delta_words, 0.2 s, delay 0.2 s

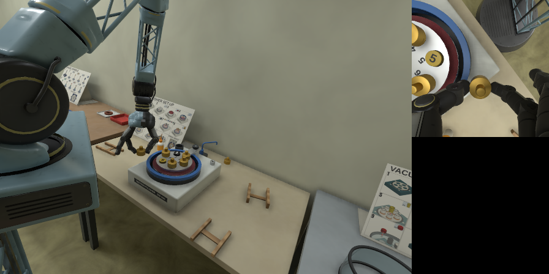R -237 465 816, 3 98 -21, -96 -3 -27, 33, tips 0 -30 175, 30 95 176, 0 27 177, -30 96 176. Base. Camera 630, 5 41 91, 99 -13 0

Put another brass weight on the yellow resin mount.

R right 88 up 26 near 18 cw 1 tipright 1 close 15t500517494i500500500m500473490r500498501 B500500500
